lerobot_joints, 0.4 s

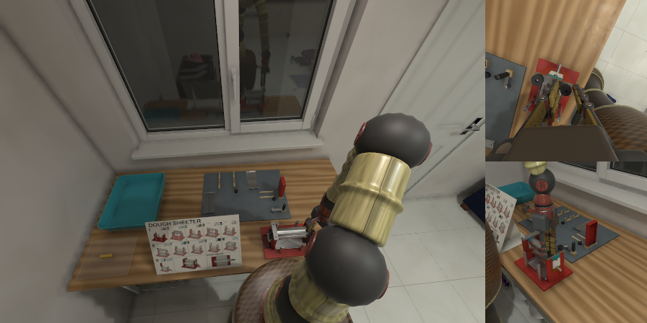R joints 59 9 45 113 0 14 30, 225 -322 180, 0 1 -100, -100 -2 0, 31. Torso joints 382. Base. Camera 44 151 1093, 60 -31 -74, -46 -89 0
{"j1.pos": 59.0, "j2.pos": 9.3, "j3.pos": 44.7, "j4.pos": 112.8, "j5.pos": 0.3, "j6.pos": 13.6, "j7.pos": 29.6, "grip.pos": 24, "t1.pos": 381.7, "forward.pos": 0.0, "left.pos": 0.0, "turn_left.pos": 0.0}

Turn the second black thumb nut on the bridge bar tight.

{"j1.pos": 59.2, "j2.pos": 8.7, "j3.pos": 45.6, "j4.pos": 112.4, "j5.pos": 1.8, "j6.pos": 13.7, "j7.pos": -26.5, "grip.pos": 24, "t1.pos": 381.7, "forward.pos": -0.2, "left.pos": 0.0, "turn_left.pos": 0.0}
